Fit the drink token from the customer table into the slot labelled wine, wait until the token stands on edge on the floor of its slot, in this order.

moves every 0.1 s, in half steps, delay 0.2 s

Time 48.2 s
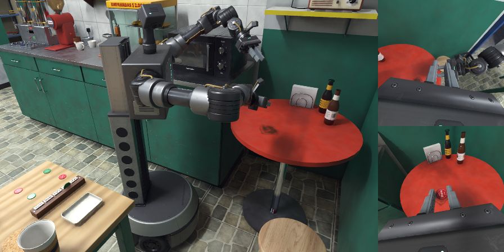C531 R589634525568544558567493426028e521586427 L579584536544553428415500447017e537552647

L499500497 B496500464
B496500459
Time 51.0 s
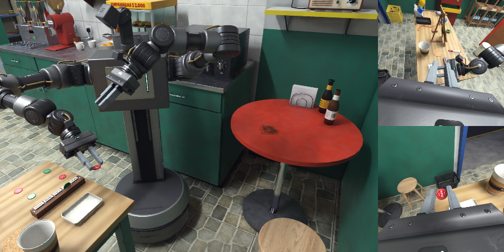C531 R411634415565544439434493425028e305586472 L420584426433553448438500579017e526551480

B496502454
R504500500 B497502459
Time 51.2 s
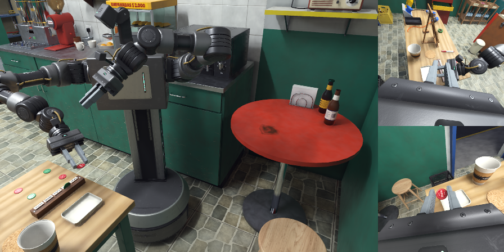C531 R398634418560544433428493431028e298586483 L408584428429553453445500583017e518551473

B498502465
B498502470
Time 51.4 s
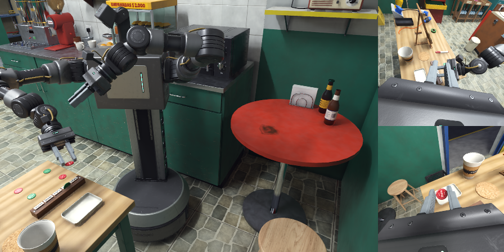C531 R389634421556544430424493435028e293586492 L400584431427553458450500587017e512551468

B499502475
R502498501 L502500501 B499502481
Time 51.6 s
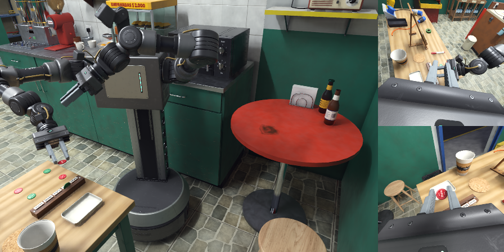C531 R382634424552544427421493439028e289586499 L394584432425553461454500589017e507551465

B500502487
R503500499 L504500500
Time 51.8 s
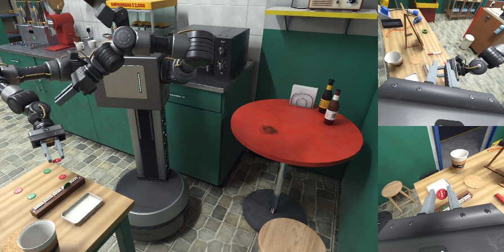C531 R378634426550544426419493441028e287586503 L389584434424553464457500590017e504551463

hold
hold
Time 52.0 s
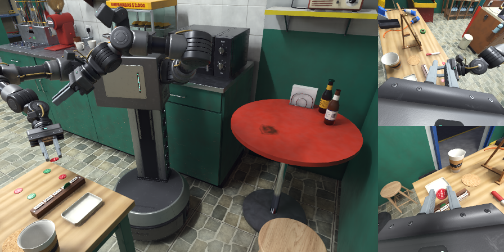C531 R377634426550544425419493442028e287586504 L389584434423553464457500590017e504552463

hold
hold
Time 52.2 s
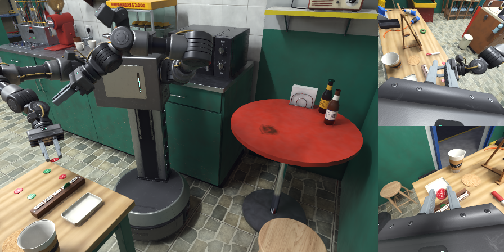C531 R377634426550544425419493442028e287586504 L389584434423553464457500591017e504552463

hold
L500500500
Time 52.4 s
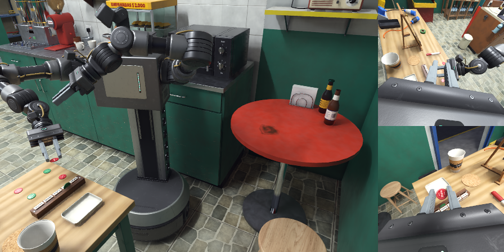C531 R377634426550544425419493442028e287586504 L389584434423553464458500591017e504552462

hold
hold
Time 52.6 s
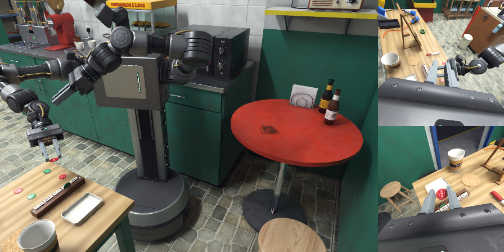C531 R377634426550544425419493442028e287586504 L389584434423553464458500591017e504552462

R518486514490488498500 L509516504514502502500 B500500500
R534472527480478496500 L520532508529502503500
R544466535476472497500 L528542511537502504500
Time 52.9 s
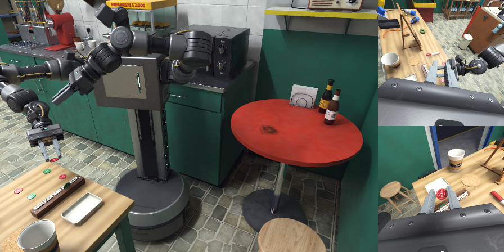C531 R377634426550544425419493442028e286587505 L389584434423553465458499591017e504552462

R546464536474472496500 L528540511537502504500
R546462536474472496500 L526540511537504504500
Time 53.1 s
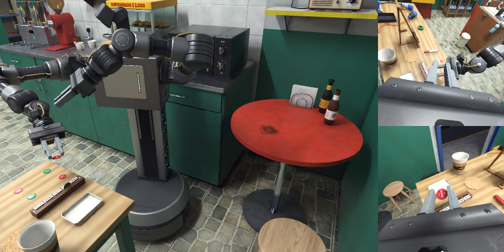C531 R381631429557537427424489435028e285590506 L391588435422556472458488590017e507556461

R545464538474470496500 L526540511537504504500
R543462537474470494500 L526540511537504504500
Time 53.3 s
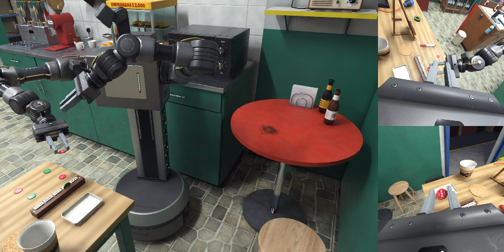C531 R386627433564530430431484430028e284593507 L394592436421558480459476588017e510561460

R541464536474472494500 L526540511537502504500
R543464537473472493500e502516496 L526540511537502504500
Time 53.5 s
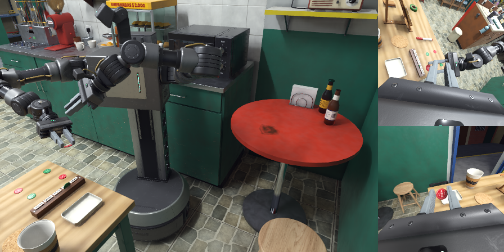C531 R390624436572523434438478425028e283595507 L396596437420559488461464585017e513565459

R541466536474472496500e505512493 L525538512537504504500
R532476528482478497500e505510493 L525538512537504504500
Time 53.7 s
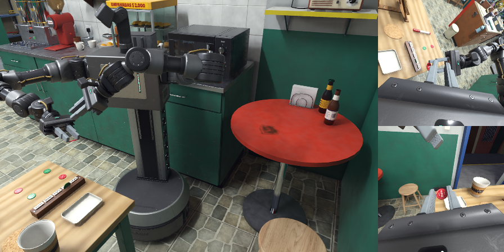C531 R395620440578516440445472421028e283597507 L399600438419559496462453580017e516570458

R519486516490488498500e502508494 L526538511537504504500
R508494507494494498500e502504496 L526538511537502504500
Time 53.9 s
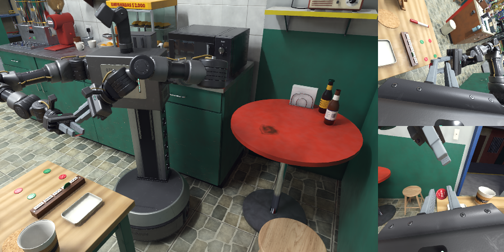C531 R399617443584510446452466419028e284598506 L401604439418557505464442573017e518575457

Re500502500 L526536511537502504500
L520526508529502503500
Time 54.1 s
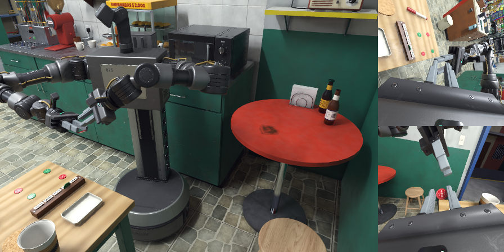C531 R400616445585508448454464419028e284598506 L404608440418555513466433566017e520580457

L511516505516502502500
L506506502506502500500
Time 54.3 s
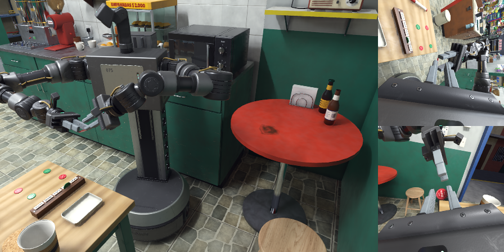C531 R400616445586507449455463419028e284598506 L407611441417552520467425557017e522584457

L501502503
L499500502502500501500
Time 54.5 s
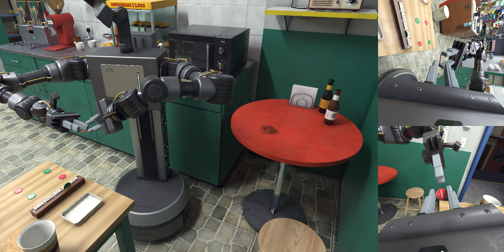C531 R400616445586507449455463419028e284598506 L407612442417550523468422554017e523585457

L500500500
hold
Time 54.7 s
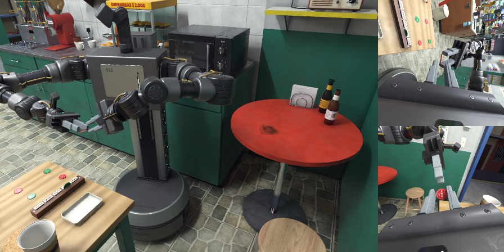C531 R400616445586507449455463419028e284598506 L408612442417550523468422553017e523585457

hold
hold
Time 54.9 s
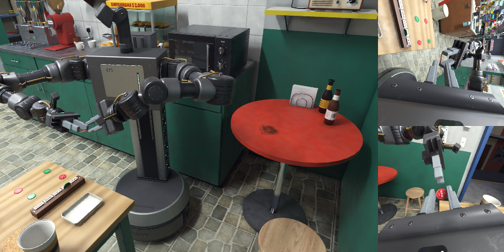C531 R400616445586507449455463419028e284598506 L408613442416550524468421553017e523585457

L485510505
L471520508
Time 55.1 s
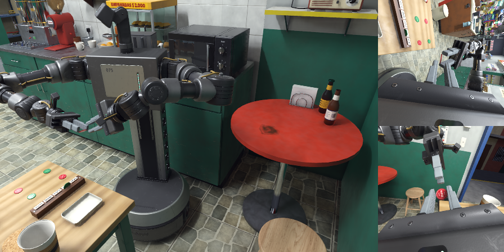C531 R400616445586507449455463419028e284598506 L408613442416550524468421553017e523585457

L466522510
L471516508
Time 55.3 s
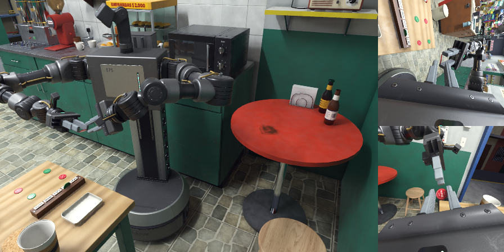C531 R400616445586507449455463419028e284598506 L405614442416550524468421553017e521586456

L483510506
L490506503
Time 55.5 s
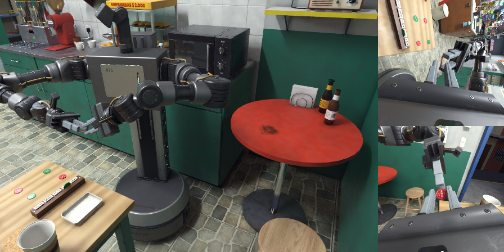C531 R400616445586507449455463419028e284598506 L402616443417550524468421553017e518587455

hold
hold
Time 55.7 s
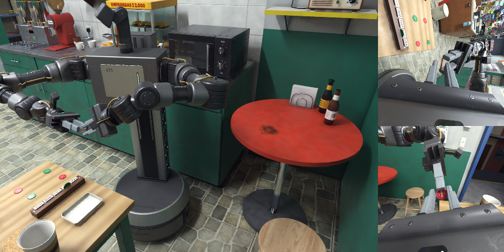C531 R400616445586507449455463419028e284598506 L401617444417550524468421553017e518588454

hold
L500500500500500500483
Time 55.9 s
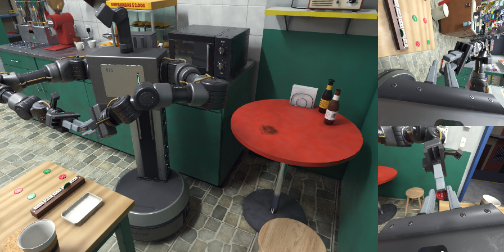C531 R400616445586507449455463419028e284598506 L400617443417550524468421553017e517588454

hold
hold
hold
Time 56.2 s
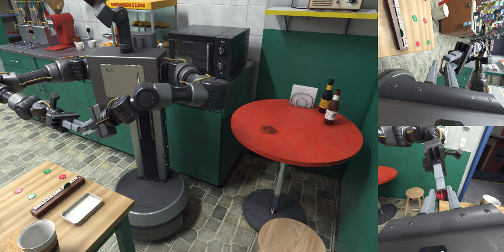C531 R400616445586507449455463419028e284598506 L401617443417550524468421553010e517588454

hold
hold
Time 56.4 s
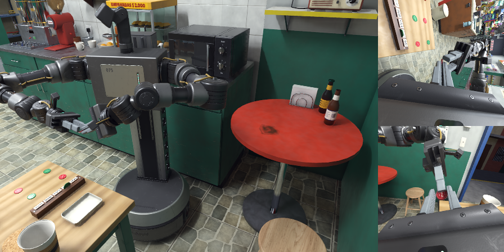C531 R400616445586508449455463419029e284598506 L400617443416550524468421553001e517588454

hold
hold
R500498500500500500513
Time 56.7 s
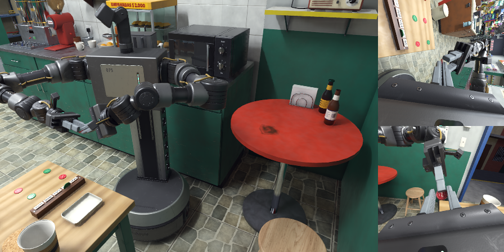C531 R400616445586508449455463419028e284598506 L400617443416550524468421553001e517588454

hold
hold
R499500502
